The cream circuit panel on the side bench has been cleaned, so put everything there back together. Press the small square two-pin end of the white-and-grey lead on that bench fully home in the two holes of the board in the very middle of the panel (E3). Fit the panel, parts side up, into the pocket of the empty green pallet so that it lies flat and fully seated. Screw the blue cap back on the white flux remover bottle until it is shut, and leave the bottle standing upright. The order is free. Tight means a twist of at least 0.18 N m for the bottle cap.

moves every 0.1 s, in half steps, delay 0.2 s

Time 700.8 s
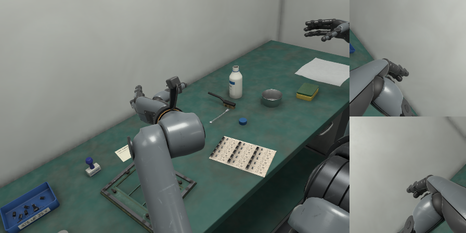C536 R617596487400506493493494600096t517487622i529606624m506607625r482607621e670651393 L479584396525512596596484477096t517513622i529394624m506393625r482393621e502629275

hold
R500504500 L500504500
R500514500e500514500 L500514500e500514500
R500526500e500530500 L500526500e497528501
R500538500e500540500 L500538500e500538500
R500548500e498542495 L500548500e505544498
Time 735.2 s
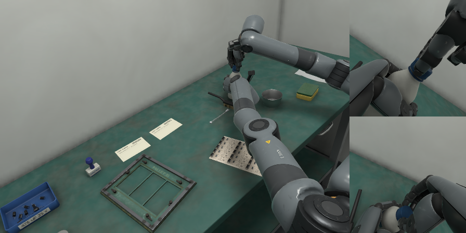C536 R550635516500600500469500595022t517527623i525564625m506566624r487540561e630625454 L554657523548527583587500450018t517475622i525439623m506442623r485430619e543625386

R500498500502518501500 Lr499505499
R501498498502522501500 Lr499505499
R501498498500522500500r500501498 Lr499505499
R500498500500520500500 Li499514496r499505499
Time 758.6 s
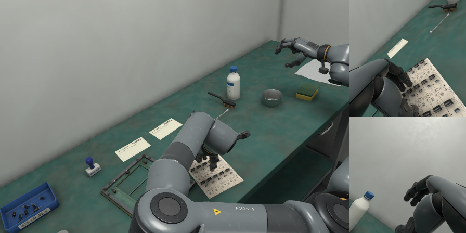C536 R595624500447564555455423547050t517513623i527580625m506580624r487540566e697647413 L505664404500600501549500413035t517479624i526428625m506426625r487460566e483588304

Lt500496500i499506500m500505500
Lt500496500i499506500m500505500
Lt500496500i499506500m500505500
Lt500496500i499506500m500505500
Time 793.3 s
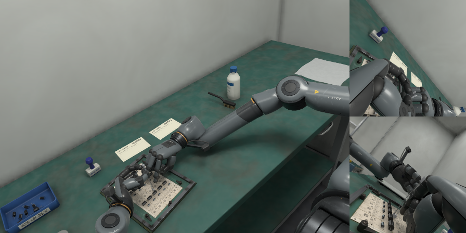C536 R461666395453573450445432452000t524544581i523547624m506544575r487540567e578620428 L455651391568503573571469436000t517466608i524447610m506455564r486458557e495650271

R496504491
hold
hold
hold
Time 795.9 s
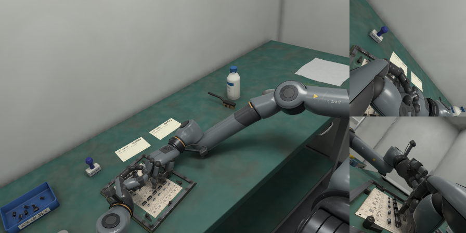C536 R459669393454575452443434451000t524544581i524549624m506544575r487540567e576623425 L455651391568503573571469436000t517466608i524447610m506455564r486458557e495650271

Ri500496499 L496502500
hold
Ri500495498 L498500499
hold
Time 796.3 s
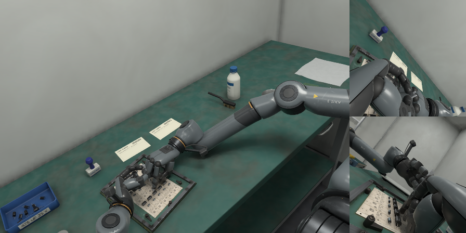C536 R459670393454575452443434451000t524544581i524549624m506544575r487540567e576623425 L455651391568504573571469436000t517466608i524447610m506455564r486458557e495650271

hold
R499512497i500495498
Ri500496498e492496494
R499514497
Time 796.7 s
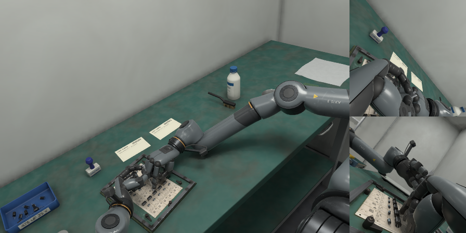C536 R459669393454575452443434451000t524544581i524548624m506544575r487540567e576623425 L455651391568504574571469436000t517466608i524447610m506455564r486458557e495650271

R497514496503498499500 L497502501
Ri500498499
Ri500499500
hold
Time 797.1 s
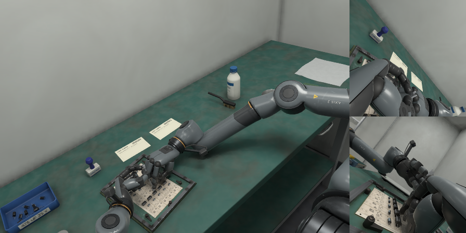C536 R459670393455575451443434451000t524544581i524548624m506544575r487540567e575622424 L455651391568504573571469436000t517466608i524447610m506455564r486458557e495650271

Ri500497499
Ri499493497
R497512496
hold
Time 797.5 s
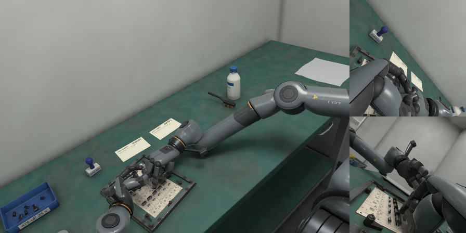C536 R459670393455575451443434451000t524544581i524548624m506544575r487540567e575622424 L455651391568504573571469436000t517466608i524447610m506455564r486458557e495650272

Ri499493497
R498512499i499492497
R498508499
R500502500i499492496
R502498501i499493496
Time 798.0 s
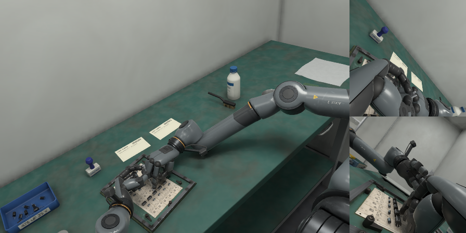C536 R459670393455575451443434451000t524544581i523547624m506544575r487540567e575622424 L455651391568504573571469436000t517466608i524447610m506455564r486458557e495650271

R503498504
R503498508i500500501
R504502506i500504503
R503508504 L501500498
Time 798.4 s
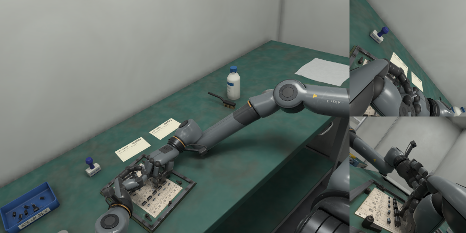C536 R459669394455575452443434450000t524544581i523541620m506544575r487540567e575621425 L455651391568503573571469436000t517466608i524447610m506455564r486458557e495650271

R501508503i500501501
R500506500i500501500
hold
Ri500500501 L502498501
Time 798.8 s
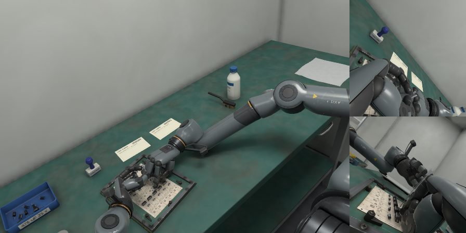C536 R459671395455575452443434450000t524544581i523546623m506544575r487540567e575622425 L455651391568503573571469436000t517466608i524447610m506455564r486458557e495650271

Ri500502501
L500498500
R500500500i500499500
Ri500498499
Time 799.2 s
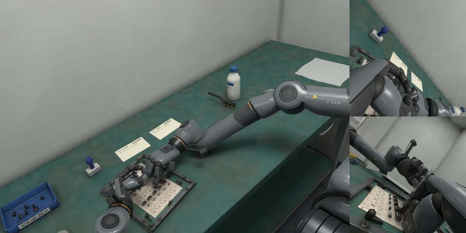C536 R459671395455575452443434450000t524544581i524549624m506544575r487540567e575622425 L455651391568503573571469436000t517466608i524447610m506455564r486458557e495650271

hold
Ri500497499
hold
hold
Ri500499500
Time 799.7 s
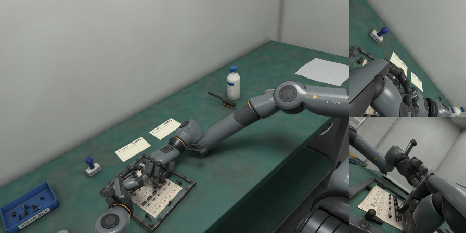C536 R459671395455575452443434450000t524544581i523547624m506544575r487540567e575622425 L455651391568503573571469436000t517466608i524447610m506455564r486458557e495650271

L502498501
hold
Lt500492496i499509494
hold
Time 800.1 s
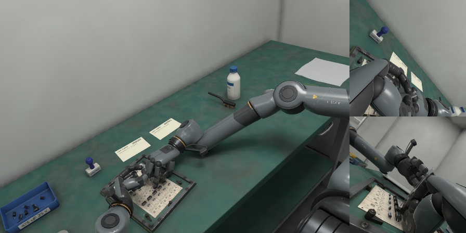C536 R459671395455575452443434450000t524544581i523547624m506544575r487540567e575622425 L455651391568503573571469436000t517466608i524447610m506455564r486458557e495650271

hold
Ri500498499
hold
R500502500 L502498501
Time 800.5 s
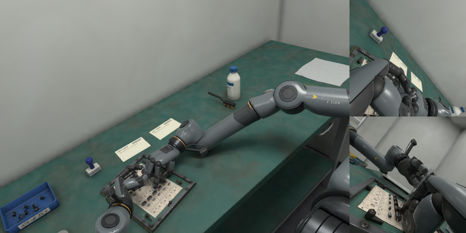C536 R459671395455575452443434450000t524543581i523547624m506544575r487540567e575622425 L455651391568503573571469436000t516466608i524448610m506455564r486458557e495650271

Ri500499500
Ri500501500 L500498500
hold
Ri500499500
Ri500501500
Ri500499500 Lt502493497i499507495
Lt501497499i500503498
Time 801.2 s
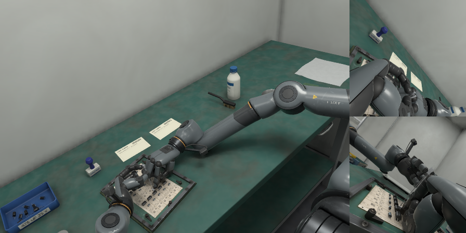C536 R459671395455575452443434450000t524544581i523547624m506544575r487540567e575622425 L455650391568503573571469436000t516466608i524448610m506455564r486458557e495650271

Ri500501500 Lt500501500i500499500
Ri500498499
Ri500499500 Lt500502500i500497500
Ri500501501 Lt501505500i501492500m500501503r500501502
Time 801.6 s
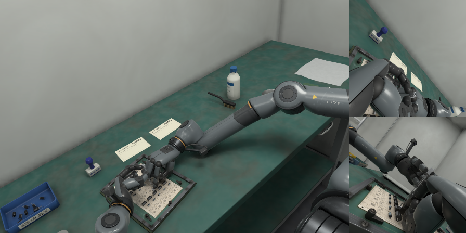C536 R459671395455575452443434450000t524544581i524548624m506544575r487540567e575622425 L455650391568503573571469436000t516466608i524447609m506455564r486458557e495650271

Ri500500501 Lt501510501i501488500m500500506r500501505
Ri500497499 Lt501513500i502485499m500500506r500502506
Lt500511501i501488500m500500506r500501506
Ri500498499 Lt501505500m500500505r500501505
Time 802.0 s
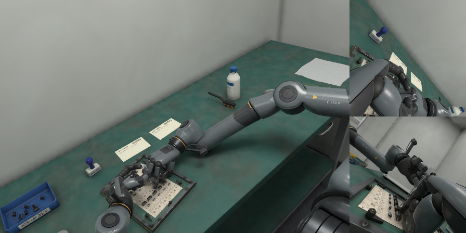C536 R460671395455575452443434450000t524544581i524549624m506544575r487540567e575622425 L455650391568503573571469436013t517475608i526435609m506456569r487459561e495649271

Ri500497499 Lt500501499i500497500m500500504
Ri500497499
L499500497r500500501
R504494504i500497499 L490498488m500500501
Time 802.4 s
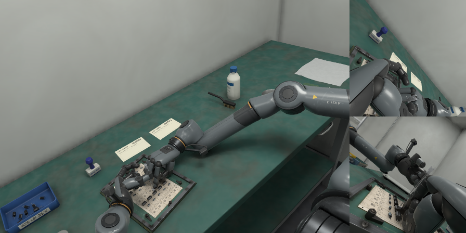C536 R459671395455575452443434450000t524544581i524547624m506544575r487540567e575622425 L455650391568503573571469436021t517480607i526428609m506456574r487460566e495649271

R511484510 L479498476
R518474522 L473496469
R526468533i500499500 L471490463
R542460546500502500500i500501500 L473476455
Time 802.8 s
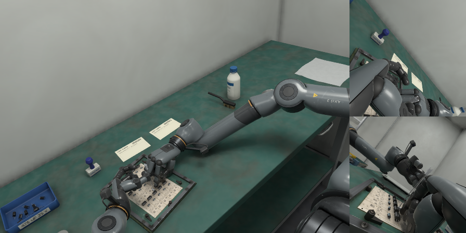C536 R461669396455575452443434450000t524544581i523547624m506544575r487540567e578619428 L452650387568503574571468437021t517480607i526428609m506456575r487460567e496649270

R555454555499506502500i500501500 L477458448
R567454549497516505500 L479448443
R573458537496524507500 L482444442e505468476
R575462524497530510500 L485448445e504466478
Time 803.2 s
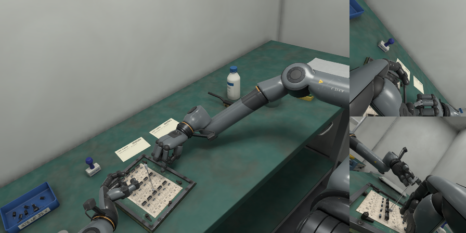C536 R473659408450574455441433455000t524544581i523547624m506544575r487540567e592610441 L445642375567503574571468437021t517480607i526428609m506456575r487460567e497645266

R571468515497532510500 L485452450
R561474508497528510500 L488466465
R554478504498524508500 L492482480
R550480507499524506500 L495490488
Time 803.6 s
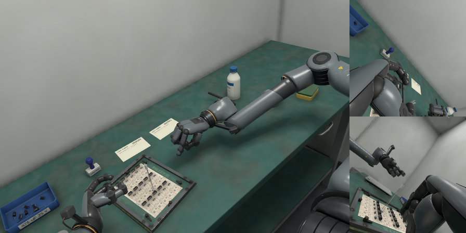C536 R486652412437570466438428468000t524544581i523547624m506544575r487540567e619623453 L442632365567504574571469437021t517480607i526428609m506456575r487460567e498639262

R555476514500528509500
R564470516498532513500
R567468518498534513500
R564470519498534513500
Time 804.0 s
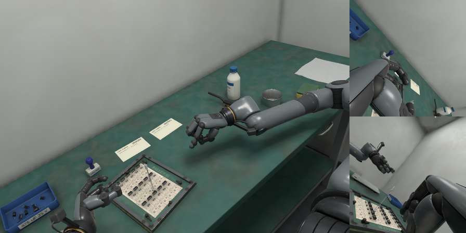C536 R498646415427566479437425481000t524543581i523547624m506544575r487540567e635655445 L441631363568503574571468437021t517480607i526428609m506456575r487460567e498638262

R554476513497530510500e536574437 L500500500
R543480508498524508500e525552450
R529484505499516506500e513536464
R515492501498510504500e505522476
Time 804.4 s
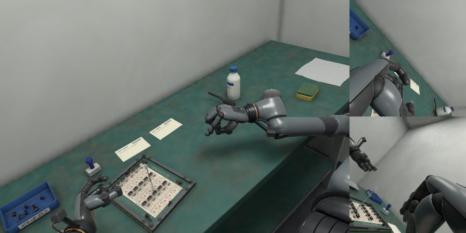C536 R513640420419559499441419498000t524543581i523547624m506544575r487540567e645672432 L441630363568503574571468437021t517480607i526428609m506456575r487460567e498638262

R504496500e501510489
Re499504497
R501500498499500502500
R501500498
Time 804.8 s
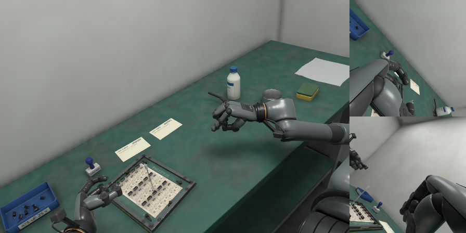C536 R515639421418558502442418501000t524543581i523547624m506544575r487540567e645675429 L441631363568503574571469437021t517480607i526428609m506456575r487460567e498638262

hold
hold
hold
hold
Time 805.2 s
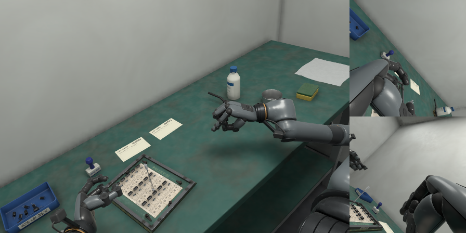C536 R515639420418557502443418502000t524543581i523547624m506544575r487540567e645675428 L441630363568503574571468437021t517480607i526428609m506456575r487460567e498638262

hold
hold
hold
hold
